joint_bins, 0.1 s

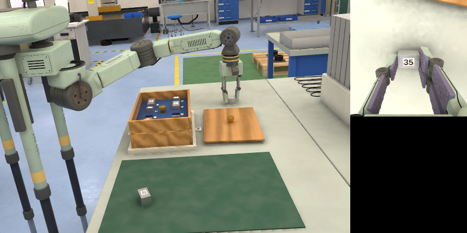R joints -53 101 85 71 81 98 66, 812 185 878, 0 0 -100, -99 -10 0, 34. Torso joints 577. Base. Camera 654 -1160 1357, -5 92 -38, 100 3 -8

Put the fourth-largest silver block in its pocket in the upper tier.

129 132 126 125 125 132 127 55 128 128 128 128
